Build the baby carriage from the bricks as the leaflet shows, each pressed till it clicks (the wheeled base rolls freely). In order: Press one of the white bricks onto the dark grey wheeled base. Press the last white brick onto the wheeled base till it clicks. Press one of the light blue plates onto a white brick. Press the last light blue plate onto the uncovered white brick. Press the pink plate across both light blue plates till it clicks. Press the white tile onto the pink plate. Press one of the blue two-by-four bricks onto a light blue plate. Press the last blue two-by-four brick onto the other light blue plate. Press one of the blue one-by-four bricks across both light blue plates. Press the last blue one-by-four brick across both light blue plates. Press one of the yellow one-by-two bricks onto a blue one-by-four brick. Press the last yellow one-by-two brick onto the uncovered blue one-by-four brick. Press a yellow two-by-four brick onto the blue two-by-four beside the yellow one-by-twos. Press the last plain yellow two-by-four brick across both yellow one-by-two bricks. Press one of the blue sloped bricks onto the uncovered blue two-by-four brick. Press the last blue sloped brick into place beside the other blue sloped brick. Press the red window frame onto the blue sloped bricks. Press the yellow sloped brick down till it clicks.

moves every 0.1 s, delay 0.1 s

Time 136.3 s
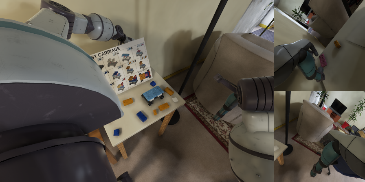C553 R597612312500600501585500552119t521486652i530630654m506630655e589629209 L490667485494596527405503469033t523479637i524405638m509446593e422555380 E558553

L507508505500503500500
L502505503
hold
hold
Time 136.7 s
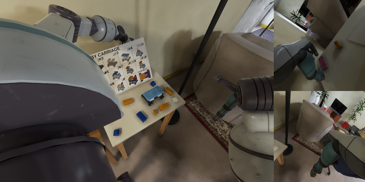C553 R597612312500600501585500552119t521486652i530630654m506630655e588629208 L493669486495596527404503472033t523479637i524405638m509446593e426560381 E558553

hold
L500504501498501500500
L500508501497502500500
L501510501497502500500
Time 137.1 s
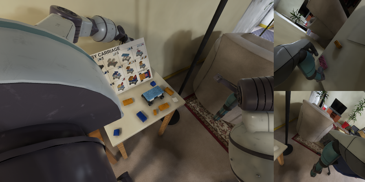C553 R597612312500600501585500552119t521486652i530630654m506630655e589629208 L493670486496597526404503473033t523479637i524405638m509446593e427560381 E558553

L501509500
L500506500
L499504500
hold
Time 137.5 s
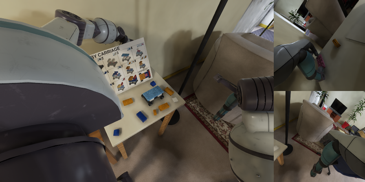C553 R597612312500600501585500552119t521486652i530630654m506630655e588629208 L493673486496597524403502474033t523479637i524405638m509446593e430564381 E558553

hold
hold
Lt501498497i501502497
Lt501495497i501505497
Lt500498500i500502500
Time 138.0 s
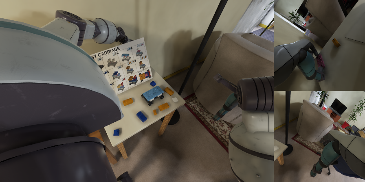C553 R597612312500600501585500552119t521486652i530630654m506630655e588629208 L493674486496597524403502474033t524479636i524405638m509446593e430564381 E558553

Lt500496500i500504500m500500498
Lt500497500i500503500m500500496
hold
Lt500497499i500503499m500500496
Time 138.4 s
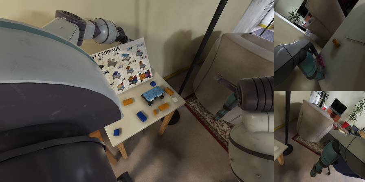C553 R597612312500600501585500552119t521486652i530630654m506630655e588629208 L493673486496597524403502474027t524475635i524409636m509446591e430564381 E558553

Lt500496499i500504499m500500496
Lt500495499m500500496
Li501505498m500500496
Lt501493497i501507497m500500496
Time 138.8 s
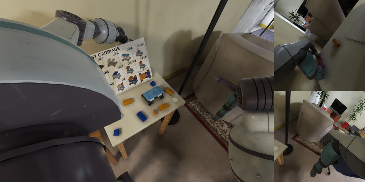C553 R597612312500600501585500552119t521486652i530630654m506630655e588629208 L493673486496597524403502474026t524474635i524410636m509446586e430564381 E558553

L500501499t501493497i501506498m500500496
L498500497497496499500m500500496
L496500494495493498500t500502501i500500502m500500511
L495499493494490498500t499500501i500503502
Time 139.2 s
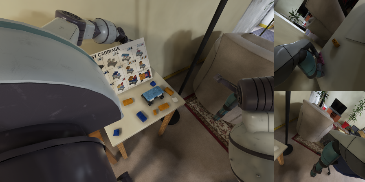C553 R597612312500600501585500552119t521486652i530630654m506630655e588629208 L492674486496597523404502472014t525466632i526417633m509446581e430564381 E558553

L495500492494488498500t499499501
L495500493494488497500t500496500i501505500
L497501495496492498500t500496500i501505500
Lt500496500i501505500
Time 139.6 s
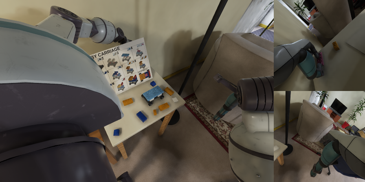C553 R597612312500600501585500552119t521486652i530630654m506630655e588629208 L491674482497599514410503457012t524466633i526420635m509446593e426561381 E558553

Li500505500
L500500500500500500500t500503500i500505500
L498500498499497499500i500505500
L496501495498494498500t500499499i500500499
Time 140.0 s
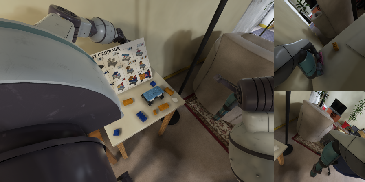C553 R597612312500600501585500552119t521486652i530630654m506630655e588629208 L490674481497599512411503454007t524463634i527426635m509446593e426560381 E558553

L494501492498491498500t500495499i500501499m500500497
L494501491498490498500t501494498i501502498m500501496
L494501491498491498500t501496499
L494501491497491497500t501495499i501504499m500500496
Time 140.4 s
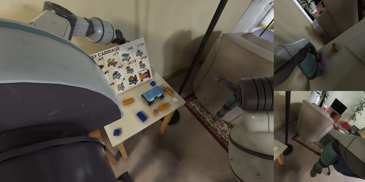C553 R597612312500600501585500552119t521486652i530630654m506630655e588629208 L488674479498600509417504444007t524464633i527426635m509446590e422557380 E558553

L494501492497491497500m500500496
L494501492497491497500m500500496
L494501491497491498500m500500496
L493501492498491498500m500500496
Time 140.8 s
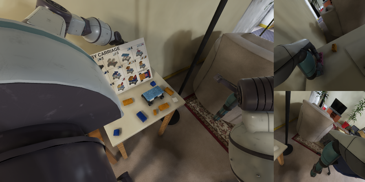C553 R597612312500600501585500552119t521486652i530630654m506630655e588629208 L486674475501600505425505434007t524463634i527426635m509446585e418553379 E558553

L496501494498493498500
Lm500499497
hold
hold
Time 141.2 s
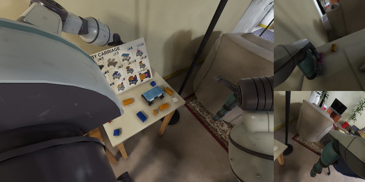C553 R597612312500600501585500552119t521486652i530630654m506630655e588629208 L484674472504600503432505427007t524463634i527426635m509446581e416551379 E558553

Lt501497498i500503499
Lt500499500i500501500
Lt500501500i500499500m500500501
hold
Lt500502500i500498500
hold
Lt500503500i499496501
Lt500501500i499495501
L500500500
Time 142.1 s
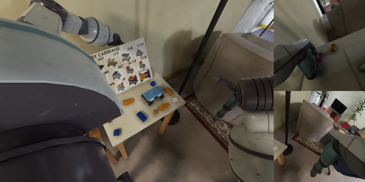C553 R597612312500600501585500552119t521486652i530630654m506630655e588629208 L484674472503600503432504427010t524466634i527425635m509445581e416551379 E558553

L500499500t500499500i500497501
L500497501
L500495501
L500492500t500499500i500499500m500501504
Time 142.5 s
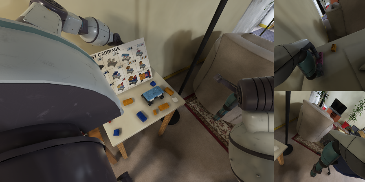C553 R597612312500600501585500552119t521486652i530630654m506630655e588629208 L484673472503600503432504427012t524465634i527421636m509445581e415550378 E558553

L500491500m500500507
L500491500t501498500m500501509
Lm500500507
hold
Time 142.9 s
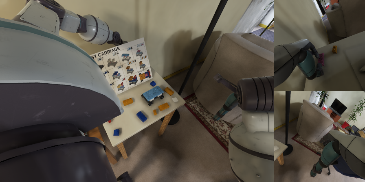C553 R597612312500600501585500552119t521486652i530630654m506630655e588629208 L484670472503600503432504427011t524464634i527420636m509446588e414548378 E558553

Li499500500m500499502
hold
L500499500500501501500t500503500i499497500m500500501
L502496501500506501500t500507500i499494499
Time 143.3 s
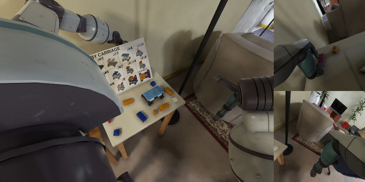C553 R597612312500600501585500552119t521486652i530630654m506630655e588629208 L484670472503600503432504427010t524463634i526420636m509445592e414548378 E558553

L504494502500511501500t500510500i499491499
L506496504499516500500t500510500i499490501
L508499504499518500500t499509503i498491504
L507504504500517500500i499495503
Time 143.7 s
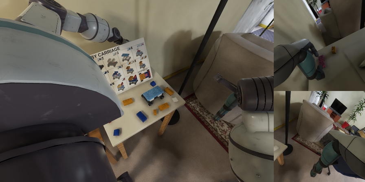C553 R597612312500600501585500552119t521486652i530630654m506630655e589629208 L486668474503600502420503440026t524474634i525409636m509446593e415550379 E558553

L505505503500513500500
L502504501
L501501500500502500500
hold
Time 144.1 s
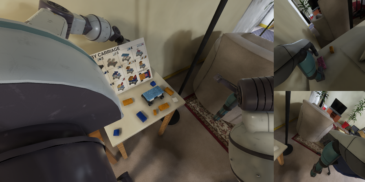C553 R597612312500600501585500552119t521486652i530630654m506630655e588629208 L488669474503600501412503453032t523478637i524406638m509446593e420555379 E558553

hold
L500502502500500501500
L501504503
L501508502
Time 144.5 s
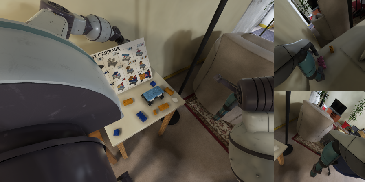C553 R597612312500600501585500552119t521486652i530630654m506630655e589629208 L488670475502600501412503453032t523478637i524406638m509446593e421556380 E558553

L500510501
L500509500
L500506500
hold
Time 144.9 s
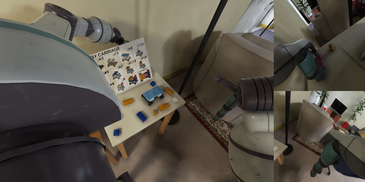C553 R597612312500600501585500552119t521486652i530630654m506630655e588629208 L488673475502600501412502453032t523478636i524406638m509446593e423559380 E558553

hold
hold
L501502500500499500500t501498497i501501497
Lt501495497i501505497
L501501500500500500500
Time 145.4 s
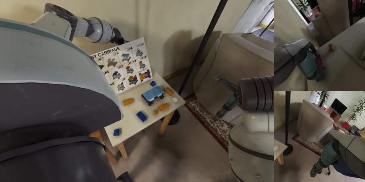C553 R597612312500600501585500552119t521486652i530630654m506630655e588629208 L488673475502600501412502453031t523478636i524406637m509446593e423559380 E558553

Lt500496499i500504499
Lt499499501i500502499
Lt500497500i501505498m500500497
Lt500494500i501507498m500501496
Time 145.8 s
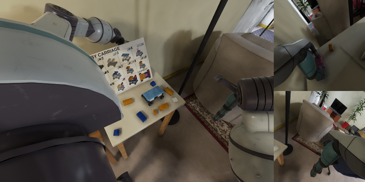C553 R597612312500600501585500552119t521486652i530630654m506630655e588629208 L488674475502600501412502453028t524476634i524408636m509446593e423559380 E558553

Lm500500496
Lt501493497i501507498m500500496
Lm500500496
Lm500500496
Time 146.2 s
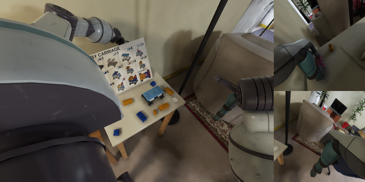C553 R597612312500600501585500552119t521486652i530630654m506630655e588629208 L488674475502600501412502453028t524476635i524408635m509446588e423559380 E558553

L500499500m500500496
L500491500
L500480500m500500496
L503467500
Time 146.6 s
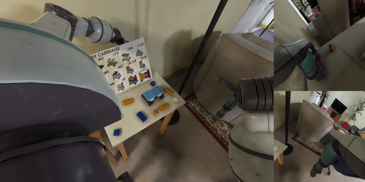C553 R597612312500600501585500552119t521486652i530630654m506630655e588629208 L488673475502600501412502453028t524476634i524408636m509446583e422558380 E558553

L508458498
L515452498m500498498
L522452497
L531456496499499500500
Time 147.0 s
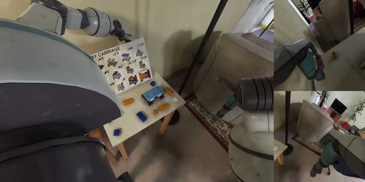C553 R597612312500600501585500552119t521486652i530630654m506630655e589629208 L491656475501600502412502453029t524476634i524408636m509445579e416549379 E558553

L537460496
L543465494
L545469493
L548473492
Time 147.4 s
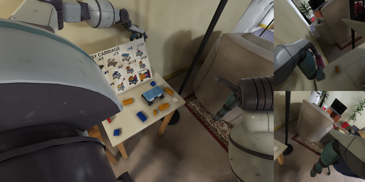C553 R597612312500600501585500552119t521486652i530630654m506630655e588629208 L506639473501600501412501452029t524476634i524408636m509444578e416546379 E558553

L549476491500499500500
L550481489e520501507
L551483488e525500509
L551485486
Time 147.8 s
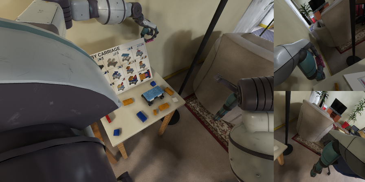C553 R597612312500600501585500552119t521486652i530630654m506630655e589629208 L526629469501600501413501451029t524476634i524408636m509444578e424546382 E558553

L551487484500499500500
L550492480
L550493477
L547496472
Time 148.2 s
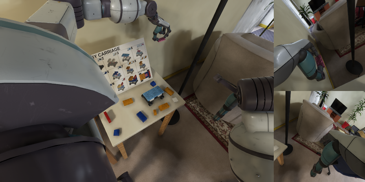C553 R597613312500600500585500552119t521486652i530630654m506630655e588629208 L548624462501600500413501450029t524476634i524408636m509444578e434548385 E558553

L542499467
L535502460500499500500e510500502
L527505455e504499501
L516508450e497499500
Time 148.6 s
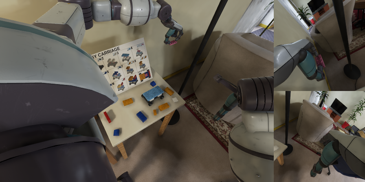C553 R597612312500600501585500552119t521486652i530630654m506630655e588629208 L565624449501600500414501449029t524476634i524408636m509444578e442549387 E558553

L506511448500500500500
L495513447
L487514449
L481515451499499500500
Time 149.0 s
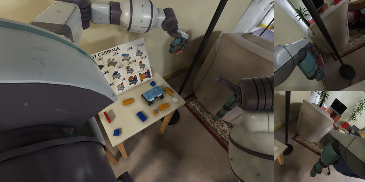C553 R597612312500600501585500552119t521486652i530630654m506630655e588629208 L569628427500600501414501449029t524476634i524408636m509444578e437549386 E558553

L477516453
L474516454
L471515455
L469516457499500501500
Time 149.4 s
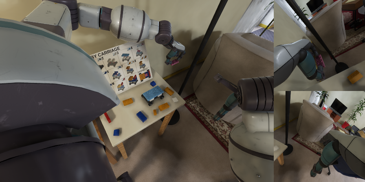C553 R597612312500600501585500552119t521486652i530630654m506630655e588629208 L560634407501600501415501448029t524476634i524408636m509444578e427548383 E558553

L468516459
L468517460
L467518460499499500500
L466520460
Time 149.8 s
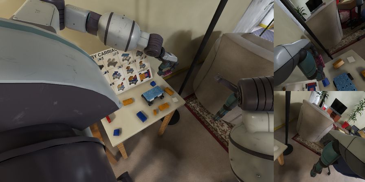C553 R597612312500600501585500552119t521486652i530630654m506630655e588629208 L547640390500600501415501448029t524476634i524408636m509444578e416545379 E558553

L466521462
L469522465499500501500
L473522470
L481522479
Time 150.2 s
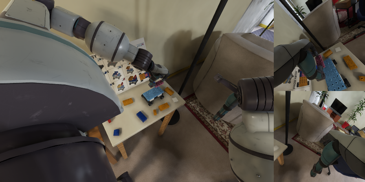C553 R597612312500600501585500552119t521486652i530630654m506630655e589629208 L533649374500600501415501447029t524476634i524408636m509444578e408542376 E558553

L489518489
L496511496
hold
Lt499493498
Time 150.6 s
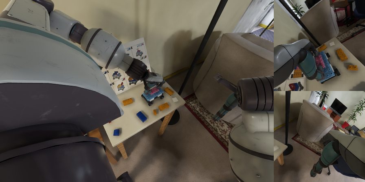C553 R597612312500600501585500552119t521486652i530630654m506630655e588629208 L527656367500600500415500447029t524476634i524408636m509444578e407543375 E558553

hold
L500500500
L500501499
L499502498501501500500
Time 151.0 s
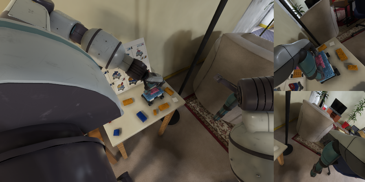C553 R597612312500600501585500552119t521486652i530630654m506630655e588629208 L527656368500600500415500447029t524476634i524408636m509444578e408543375 E558553

L499504498
L499505499
hold
hold
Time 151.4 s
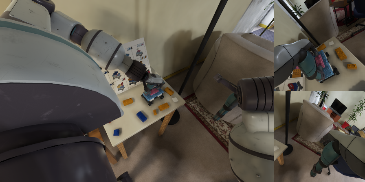C553 R597612312500600501585500552119t521486652i530630654m506630655e588629208 L527657367500600501415500448029t524476634i524408636m509444578e408544376 E558553

hold
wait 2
L501500500500499499500
L501501499
hold
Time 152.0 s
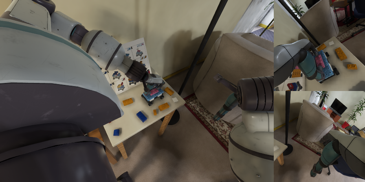C553 R597612312500600501585500552119t521486652i530630654m506630655e588629208 L527658367501600501415501447029t524476634i524408636m509444578e408544376 E558553

L500502500500499500500
L500502501
L499502501
hold
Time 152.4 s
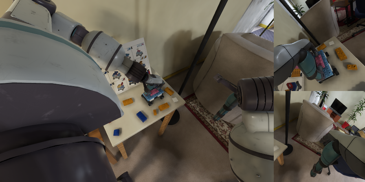C553 R597612312500600501585500552119t521486652i530630654m506630655e588629208 L527658367501600501416501446029t524476634i524408636m509444578e408544376 E558553

hold
hold
L501501499
hold
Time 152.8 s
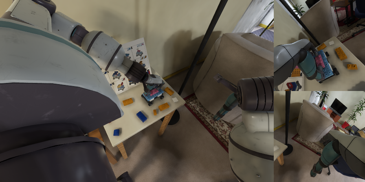C553 R597612312500600501585500552119t521486652i530630654m506630655e588629208 L527658367501600501416501446029t524476634i524408636m509444578e408544376 E558553

L500500500
L500500500
hold
hold
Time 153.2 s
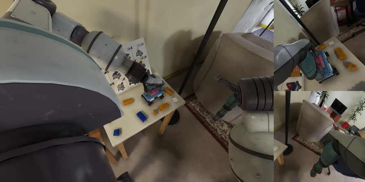C553 R597612312500600501585500552119t521486652i530630654m506630655e588629208 L527659367501600501416501446029t523475634i524408636m509444578e408544376 E558553

L500499500
L500498500
L500498500
hold
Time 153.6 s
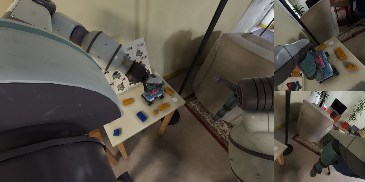C553 R597612312500600501585500552119t521486652i530630654m506630655e588629208 L527658367501600501416501446029t523475634i524408636m509444578e408544376 E558553

hold
L500500500499500500500
L500500499499500499500
hold
L500502500
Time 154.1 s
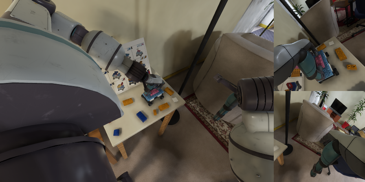C553 R597612312500600501585500552119t521486652i530630654m506630655e588629208 L527658367501600500416501446029t523475634i524408636m509444578e408544376 E558553

hold
L499502501
hold
hold
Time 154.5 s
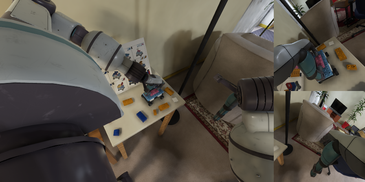C553 R597612312500600501585500552119t521486652i530630654m506630655e588629208 L527659367502600500416501446029t523475634i524408636m509444578e408544376 E558553

hold
L501501500
hold
hold
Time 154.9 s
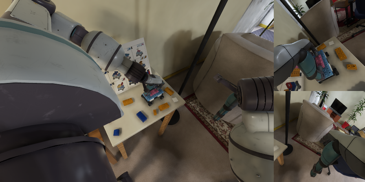C553 R597612312500600501585500552119t521486652i530630654m506630655e588629208 L527659367502600500416501446029t523475634i524408636m509444578e408544376 E558553

hold
Lt501497499i501504499
Lt501500500i500501500
Lt500501500i500499501
Li500499502
Lt499502500i499498503
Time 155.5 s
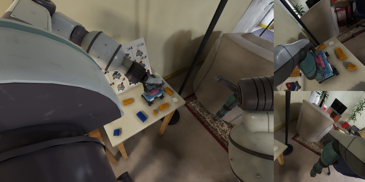C553 R597612312500600501585500552119t521486652i530630654m506630655e588629208 L527659367502600500416501446030t524476634i524408636m509444578e408544376 E558553

Lt500502502i499498504
Lt501507508i498495509m500500501
Lt500507509m500501506
Lt498505507i498495508m500500507
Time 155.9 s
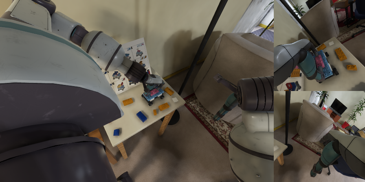C553 R597612312500600501585500552119t521486652i530630654m506630655e588629208 L527658367502600500416502446033t524479637i523406641m509444579e408544376 E558553

L498505500t498500502i498493506m500500507
L498504500m500500507
L498503501t500498499i499495503m500501506
L498500501m500501505
